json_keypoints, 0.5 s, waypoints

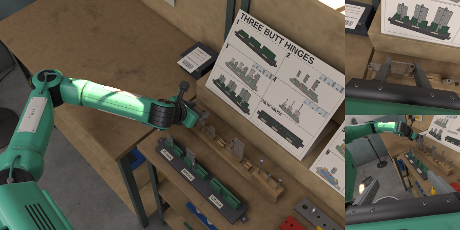R 374 -251 315, 22 90 -38, 96 -26 -5, 110. L 683 251 127, 76 4 -65, 5 -100 -1, 50. Base. Camera 174 -311 1227, 32 46 -83, 77 -64 -5
{"right": {"points": [347.2, -358.6, 361.5, 311.1, -234.2, 318.5, 436.6, -267.8, 312.4]}, "left": {"points": [592.4, 246.4, 205.6, 684.6, 216.4, 126.9, 681.3, 285.9, 127.3]}, "base": [0.0, 0.0, 0.000]}

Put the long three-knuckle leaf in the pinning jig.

{"right": {"points": [347.2, -358.6, 361.4, 311.1, -234.2, 318.5, 436.5, -267.8, 312.4]}, "left": {"points": [575.3, 246.3, 245.1, 667.7, 221.0, 166.9, 664.8, 280.6, 167.0]}, "base": [0.0, -0.1, 0.000]}
